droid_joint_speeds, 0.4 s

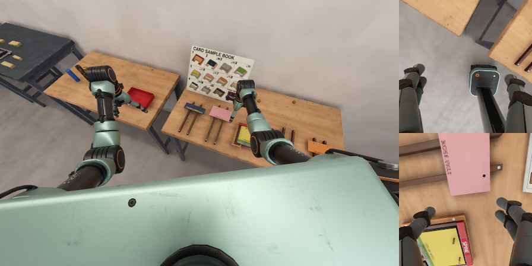R joints 31 6 57 5 -88 31, 571 -297 937, 1 0 -100, 83 -56 1, 100, tips 0 -59 145, 12 58 146, -12 58 146. L joints 32 10 80 9 -112 88, 560 299 1076, 0 1 -100, 0 -100 -1, 126, tips 0 75 145, 12 -74 147, -12 -74 147. Torso joints 919. Base. Camera 105 -18 1660, 44 -5 -90, -12 -99 -1

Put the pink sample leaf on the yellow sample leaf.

[-0.15, 0.07, 0.27, 0.10, -0.08, -0.02, 0.20, 0.000, 0.000, 0.000, 0.000, 0.000, 0.000, 0.000, 0.000, 0.000, -0.11, -0.05, 0.28, -0.05, -0.13, 0.04, 0.00, 0.000, 0.000, 0.000, 0.000, 0.000, 0.000, 0.000, 0.000, 0.000, 0.000, 0.090, 0.068, 0.182]
